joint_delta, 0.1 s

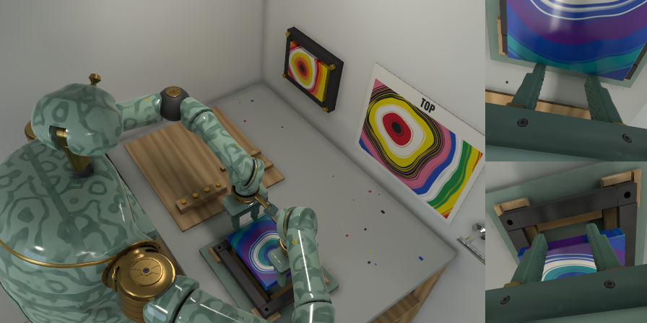R joints 90 65 -88 123 -130 108 116, 403 -289 94, -1 -2 -100, -100 3 1, 48. L joints 96 -4 -95 87 121 -104 31, 410 -89 89, 1 3 -100, -100 4 -1, 48. Torso joints 308. Base. Camera -23 -673 1118, 40 55 -74, 81 -59 0

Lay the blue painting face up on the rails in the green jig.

R497525503511510493481499 L498476505486494510504499 B500500500
